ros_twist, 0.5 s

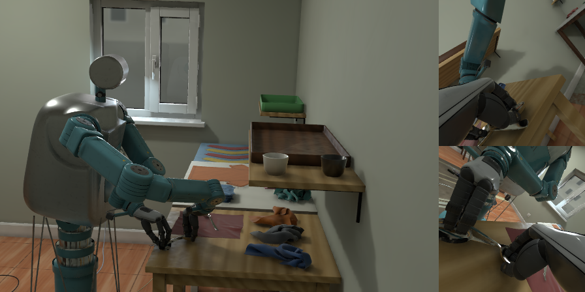R 459 -174 19, -4 6 -100, -54 84 7, 13, tips 15 29 124, 21 57 126, 4 57 125. L 371 -257 22, 41 -21 -89, -81 36 -46, 0, tips 15 -38 124, 21 -52 125, 5 -54 124. Base. Camera 613 -1930 710, -4 98 -21, 100 4 4

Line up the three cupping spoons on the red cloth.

right_twist: {linear: {x: -0.001, y: 0.002, z: 0.000}, angular: {x: 0.00, y: 0.00, z: 0.00}}
right_gripper: {position: 0.000}
right_thumb: {thumb_x: 0.003, thumb_y: 0.026, thumb_z: -0.006}
right_index: {index_x: -0.002, index_y: -0.019, index_z: -0.008}
right_middle: {middle_x: 0.000, middle_y: -0.008, middle_z: -0.005}
left_twist: {linear: {x: 0.000, y: 0.000, z: 0.000}, angular: {x: 0.00, y: 0.00, z: 0.00}}
left_gripper: {position: 0.000}
left_thumb: {thumb_x: 0.000, thumb_y: 0.000, thumb_z: 0.000}
left_index: {index_x: 0.000, index_y: 0.000, index_z: 0.000}
left_middle: {middle_x: 0.000, middle_y: 0.000, middle_z: 0.000}
cmd_vel: {linear: {x: 0.000, y: 0.000}, angular: {z: 0.000}}
